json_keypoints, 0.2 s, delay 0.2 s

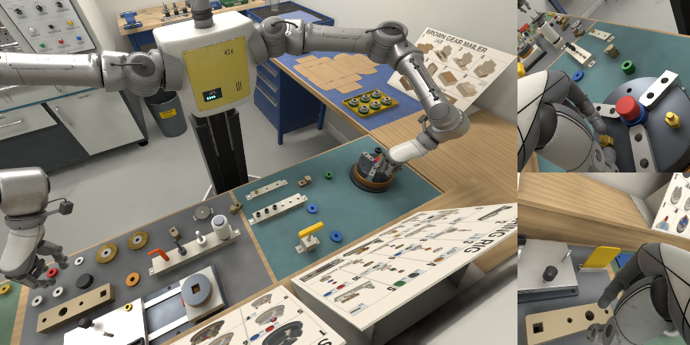R 474 -614 170, 0 1 -100, 71 -70 0, 10, tips 16 33 135, 17 71 136, 7 47 81, -11 43 71. L 608 389 78, -2 -2 -100, 31 95 -2, 9, tips 17 -33 123, 18 -69 124, 7 -47 79, -11 -44 71. Camera 897 -240 732, -60 27 -75, 47 88 -6
{"right": {"points": [473.5, -614.7, 289.5, 463.3, -603.1, 169.6, 484.8, -624.4, 169.5], "thumb": [15.6, 32.6, 134.5], "index": [16.8, 71.2, 135.7], "middle": [6.7, 46.9, 80.6], "ring": [-10.9, 43.4, 71.1]}, "left": {"points": [610.6, 391.4, 197.9, 612.2, 403.1, 77.6, 603.3, 375.7, 78.3], "thumb": [16.7, -32.9, 122.6], "index": [18.0, -68.7, 123.9], "middle": [6.9, -47.2, 78.7], "ring": [-10.7, -43.7, 71.2]}}

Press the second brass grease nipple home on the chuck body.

{"right": {"points": [473.6, -614.6, 289.6, 463.2, -602.8, 169.6, 485.0, -624.4, 169.6], "thumb": [15.7, 32.6, 134.6], "index": [16.6, 71.6, 135.7], "middle": [6.6, 46.8, 80.5], "ring": [-10.9, 43.4, 71.2]}, "left": {"points": [609.2, 388.2, 204.4, 613.4, 402.4, 84.5, 604.5, 374.9, 84.4], "thumb": [17.2, -32.8, 122.6], "index": [18.2, -68.7, 123.8], "middle": [6.9, -47.2, 79.8], "ring": [-10.7, -43.7, 71.3]}}
